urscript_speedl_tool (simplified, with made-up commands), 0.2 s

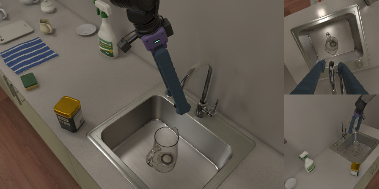R 115 634 584, 33 94 10, -30 0 95, 57. Camera 864, 0 73 69, 100 0 0

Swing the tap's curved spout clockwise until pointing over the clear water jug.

speedl(in_tool([0.036, 0.000, -0.042, 0.00, 0.00, 0.00]), a=5)
rq_move(179)
